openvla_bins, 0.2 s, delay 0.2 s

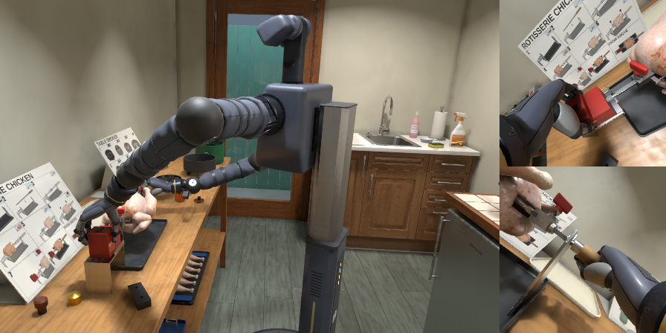R -451 130 1440, -78 62 3, -59 -72 -36, 0, tips 48 81 83, 20 39 66, 6 37 65, -9 35 64, -20 32 58. L -409 197 981, -2 95 31, 100 4 -4, 50, tips 15 -14 124, 20 -79 125, 4 -79 125, -12 -78 121, -28 -75 109. Base. Camera 613, 4 -96 -27

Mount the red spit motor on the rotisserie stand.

128 128 128 128 128 128 0 128 128 128 128 128 128 128 128 128 128 128 128 128 128 128 128 127 132 128 128 128 93 128 128 128 128 128 128 128 128 128 128 128 128 128 128 128 128 128 128
